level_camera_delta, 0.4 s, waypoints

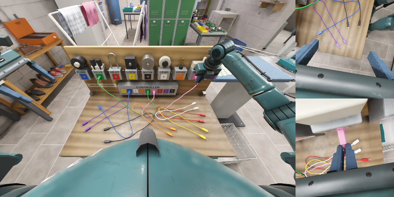R 301 370 467, 0 96 29, 100 -1 1, 6. L -403 250 273, 44 90 0, 0 0 -100, 110. Base. Head 0 49. Camera 575, 0 75 66, 100 0 0

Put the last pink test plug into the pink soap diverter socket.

R500499492499501500517 L500500500 B500500500
